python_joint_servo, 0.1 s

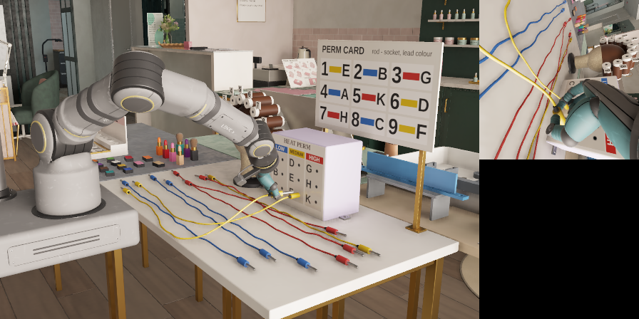R joints -102 -60 -115 106 -20 24 -101, 525 -109 87, 45 -16 -88, 33 94 0, 3, tips 15 27 90, 16 49 91, 5 38 53. Torso joints 579. Base. Camera -204 -1055 486, 53 81 -25, 83 -55 0
arm.servo_j([-1.781, -1.053, -2.009, 1.846, -0.344, 0.425, -1.768])
arm.gripper.move(0.003)
arm.move_thumb(0.015, 0.027, 0.090)
arm.move_index(0.016, 0.049, 0.091)
arm.move_middle(0.005, 0.038, 0.053)
torso.move(0.579)
base.move(0.000, 0.000, 0.000)

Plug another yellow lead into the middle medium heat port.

arm.servo_j([-1.957, -1.153, -1.997, 1.657, -0.376, 0.581, -1.835])
arm.gripper.move(0.000)
arm.move_thumb(0.016, 0.037, 0.086)
arm.move_index(0.017, 0.040, 0.087)
